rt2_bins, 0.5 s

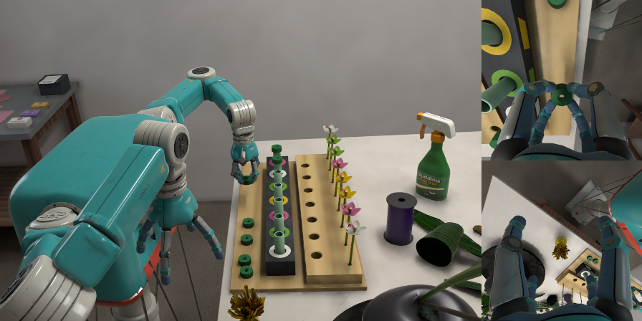R 270 -261 310, 0 0 -100, 0 100 0, 126, tips 0 -73 123, 72 0 123, 0 72 123, -72 0 123. L 254 363 89, 0 0 -100, -59 -80 0, 28, tips 0 20 123, 20 0 123, 0 -21 122, -21 0 122. Base. Camera 562 -931 869, -21 85 -47, 98 20 -7

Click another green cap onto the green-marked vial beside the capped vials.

0 128 128 128 128 128 128 0 128 128 128 128 128 128 128 128 128 128 128 128 189 134 166 128 128 128 231 128 127 127 126 128 127 128 130 127 130 128 127 128 128 128
